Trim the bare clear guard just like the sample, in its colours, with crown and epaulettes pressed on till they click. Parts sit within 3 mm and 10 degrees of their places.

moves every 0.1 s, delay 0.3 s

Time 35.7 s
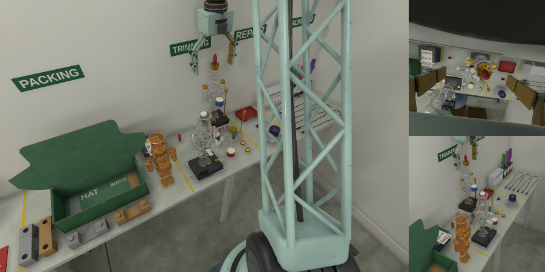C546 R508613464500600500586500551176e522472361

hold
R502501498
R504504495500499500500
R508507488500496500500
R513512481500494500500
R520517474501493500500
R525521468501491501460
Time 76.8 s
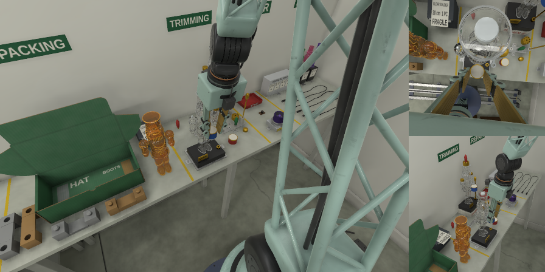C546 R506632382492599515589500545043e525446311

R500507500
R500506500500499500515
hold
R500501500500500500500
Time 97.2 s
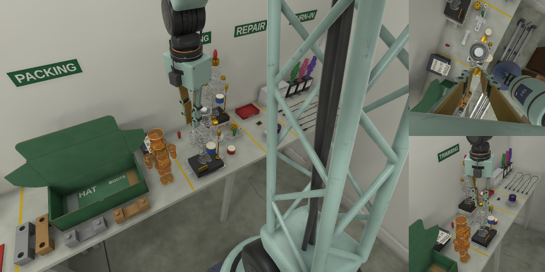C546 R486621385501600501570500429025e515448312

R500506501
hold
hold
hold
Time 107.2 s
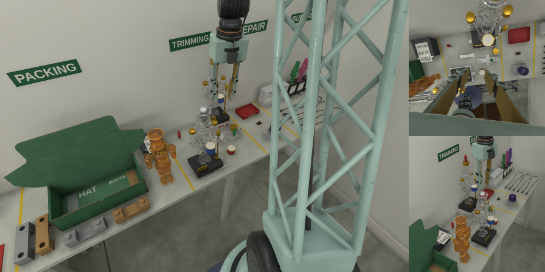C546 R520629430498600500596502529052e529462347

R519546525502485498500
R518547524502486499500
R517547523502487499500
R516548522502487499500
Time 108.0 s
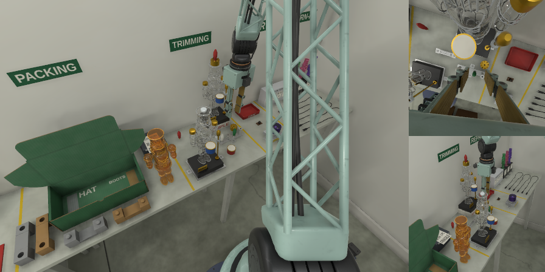C546 R536665449499600499577502564052e536485377

R504524506502497499500
R501516503
R500506501
R500502500
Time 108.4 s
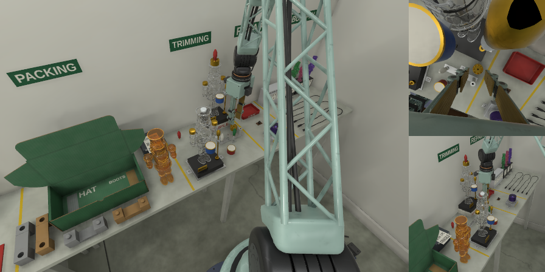C546 R540682455499600498568502573052e539498390

hold
hold
R499503500
R499507500
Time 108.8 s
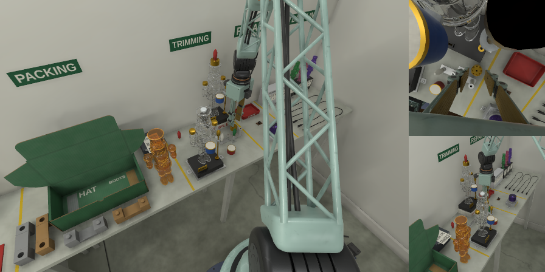C546 R540684456500600499568501573052e539501392

R499512500
R500515500
R500515500
R500514500
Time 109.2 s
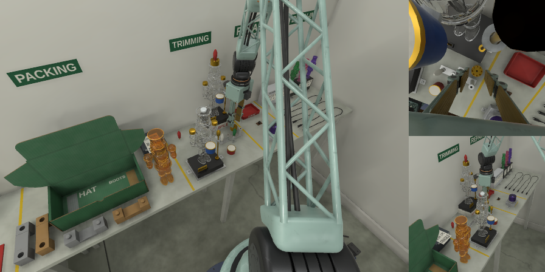C546 R540686456500600499568500573052e539502392

R500511500
R500508500
R500504500
hold
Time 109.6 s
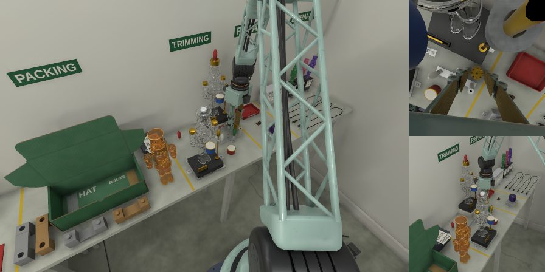C546 R540692456500600499568501573052e539506396

hold
R500500500500499500460
R500500500500499500460
R500500500500500500460
R500500500500500500460
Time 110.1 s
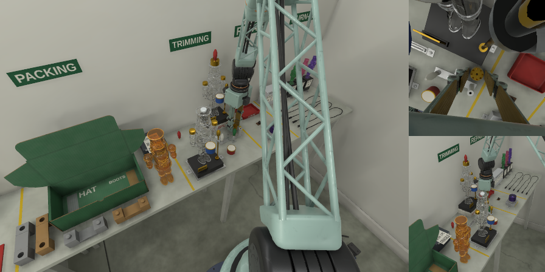C546 R540694456500600500568500573052e539508397

R500500500500500500490
R500500500500500500490
R500500500500500500490
hold
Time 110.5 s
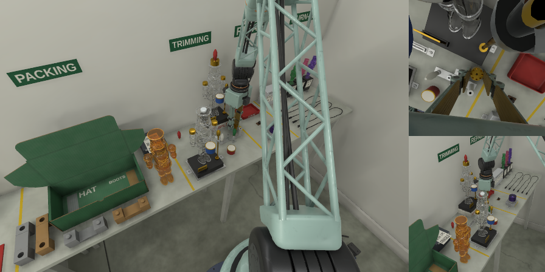C546 R540694456500600500568500574041e539508397

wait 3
R500495500
R500488500
R500477499501501501500
R500467498502502502500
R500456496504504504500
R499449494505506506500
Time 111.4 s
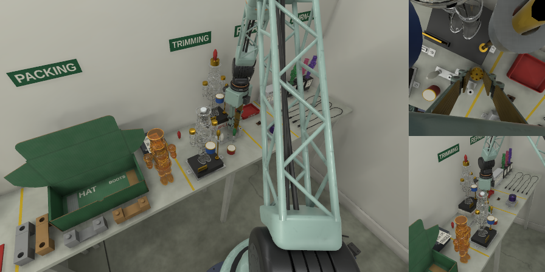C546 R540691456500600500568500574040e539504394

R496446489505507507500
R492446486505507507500
R487449482503507505500
R483451479501507503500
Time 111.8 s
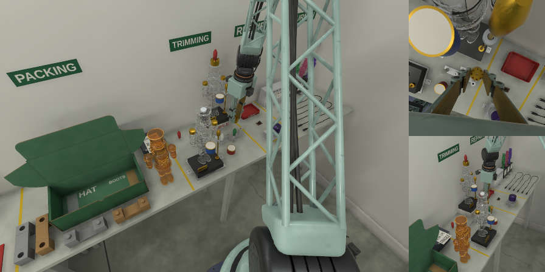C546 R540675454496600506572499569040e541492384

R479454477499506501500
R477456474498505500500
R475458473497505500500
R473459473496506499500
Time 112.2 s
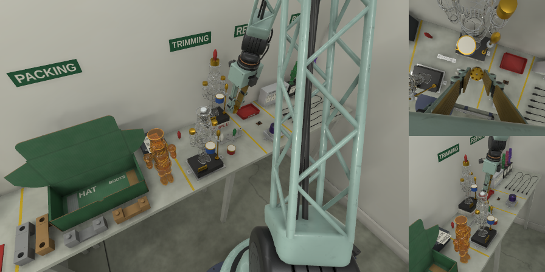C546 R535653447490598514579499561040e540474365

R472459473496505499500
R471460472495505499500
R472460472495505499500
R471461473495505499500
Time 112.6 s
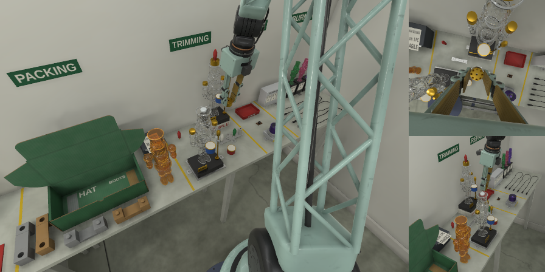C546 R523632435493599514585499553040e532459342

R470462472494505499500
R470462471494505499500
R470463471494505499500
R471465471494505499500
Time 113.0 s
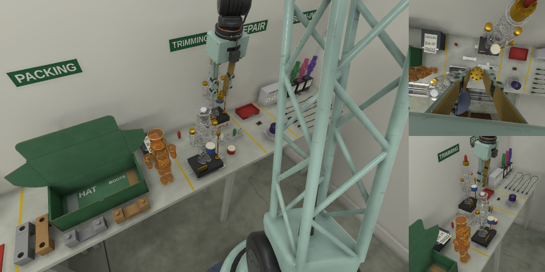C546 R511615423496599510588499547040e526451326

R475474471494504499500
R480485474494503499500
R489498482496502500500
R496505489
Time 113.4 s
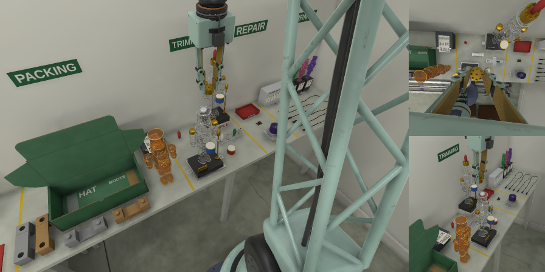C546 R499600410499600504592499540040e523447312

R500506496
hold
hold
hold
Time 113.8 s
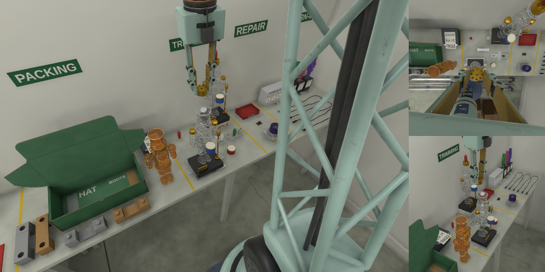C546 R495599403500600500593500538040e522446310

R501502496
R502505492
R503509488
R504512486
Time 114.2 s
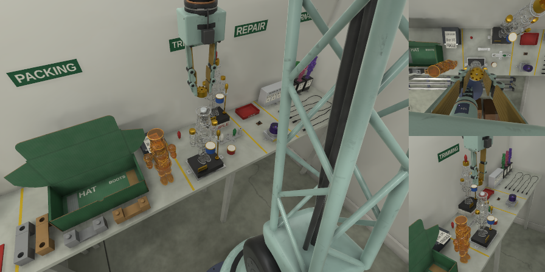C546 R495599403500600500593500538040e522446310

R503514488
R502514492
R501513496
R501510499
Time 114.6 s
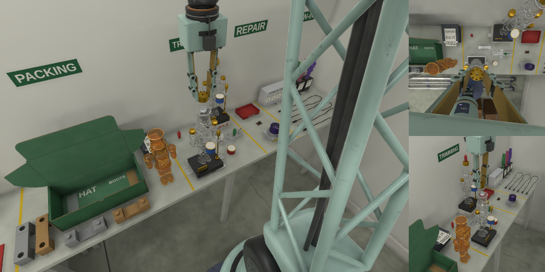C546 R496603399500600500593500538040e523446309

R500509500
R500509500
R500509500
R500507500
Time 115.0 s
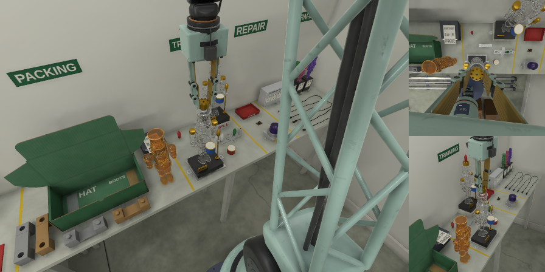C546 R497608397500600500593500538040e522447311

hold
hold
hold
R500500500
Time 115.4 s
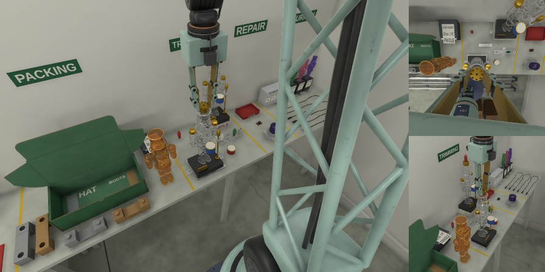C546 R497612397500600500593500538040e521447313

hold
R500502500
R500504500
R500506500
R500509500
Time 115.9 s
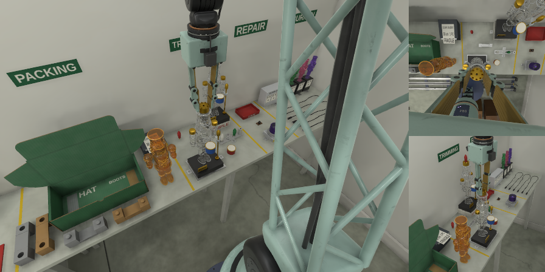C546 R497612397500600500593500538040e521447313

R500512500
R500514500
R500516500
R500517500
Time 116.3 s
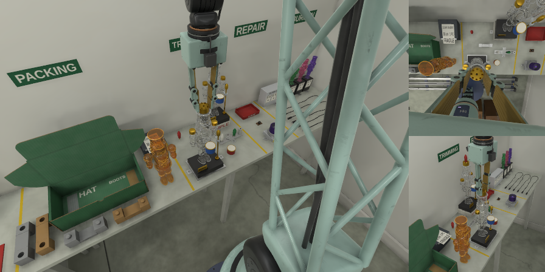C546 R497612397500600500593500538040e521448314

hold
hold
R500511500
R500506500
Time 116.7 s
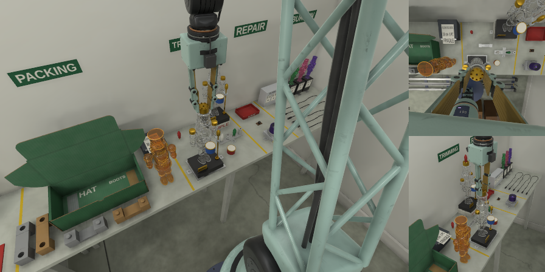C546 R497613397500600500593500537040e521448315

R500501500
R500497500
hold
R500496499
hold
